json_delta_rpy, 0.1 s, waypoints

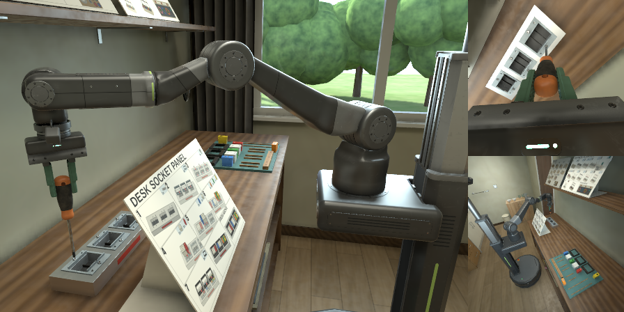R 735 363 226, 0 0 -100, 73 69 0, 31. Base. Camera 216 979 541, 20 -93 -32, -98 -21 0

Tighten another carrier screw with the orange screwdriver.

{"arm": {"position": {"x": 1.3, "y": 0.9, "z": -1.1}, "rotation": {"roll": 0.0, "pitch": 0.1, "yaw": 29.3}, "grip": 0.19}, "base": {"forward": 0.0, "left": -0.2, "turn_left": 0.0}}
